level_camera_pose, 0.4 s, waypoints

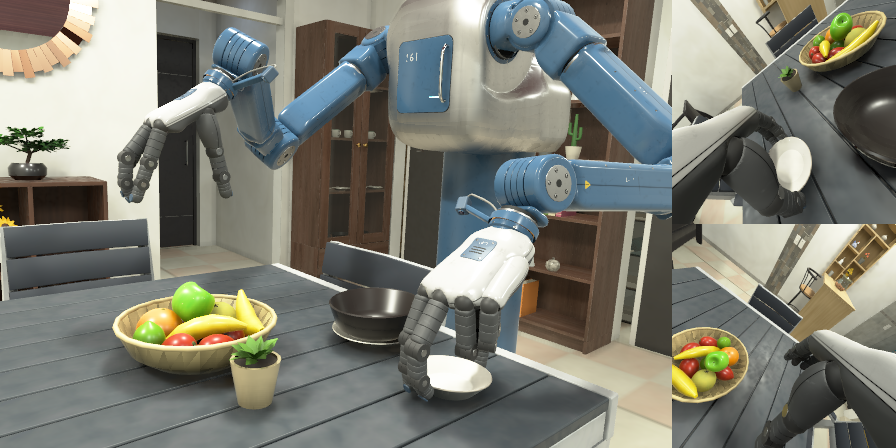R -266 93 895, 0 100 0, -78 0 -62, 136, tips 21 -15 175, 30 148 177, 6 149 178, -18 150 173, -40 147 146. L 165 292 646, 0 100 0, 79 -1 62, 100, tips 21 -9 176, 34 -129 178, 9 -130 178, -14 -58 83, -30 -58 75. Camera 1061, 1 16 99, 100 -4 0
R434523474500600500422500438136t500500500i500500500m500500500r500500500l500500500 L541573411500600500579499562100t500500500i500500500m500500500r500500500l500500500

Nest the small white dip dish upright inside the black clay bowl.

L541569411500600501579499562085t502472498i499514500m500514499r500498497l500499497
